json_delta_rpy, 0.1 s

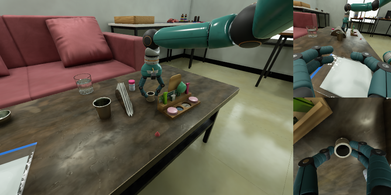R 550 -403 42, 0 0 -100, 53 85 0, 33, tips 0 -26 145, 12 24 146, -12 26 147. L 524 197 117, 11 -99 -6, -99 -11 4, 34, tips 0 26 130, 12 -25 131, -12 -25 130. Base. Head -39 32. Camera 154 -57 341, 66 -54 -52, -63 -78 0

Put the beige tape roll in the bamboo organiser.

{"right": {"position": {"x": -0.2, "y": 0.0, "z": 5.2}, "grip": 0.15, "thumb": {"thumb_x": 0.0, "thumb_y": 1.1, "thumb_z": 0.2}, "index": {"index_x": 0.0, "index_y": -1.4, "index_z": -0.3}, "middle": {"middle_x": 0.0, "middle_y": -1.7, "middle_z": 0.0}}}
